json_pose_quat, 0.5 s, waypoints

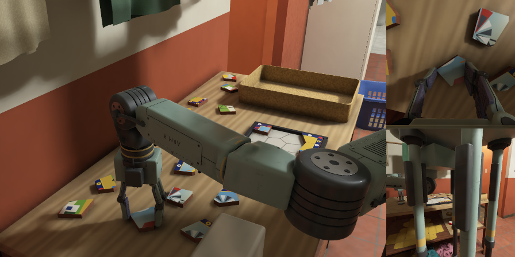R 778 -20 25, 0 0 -100, -99 16 0, 59. Base. Camera 703 617 560, -4 -88 -47, -100 5 0
{"arm": {"position": [0.778, -0.020, 0.025], "rotation": [0.002, 0.646, -0.763, 0.001], "gripper": 0.059}, "base": [0.000, 0.000, 0.000]}

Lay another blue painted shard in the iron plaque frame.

{"arm": {"position": [0.773, -0.023, 0.043], "rotation": [0.002, 0.650, -0.760, 0.001], "gripper": 0.053}}
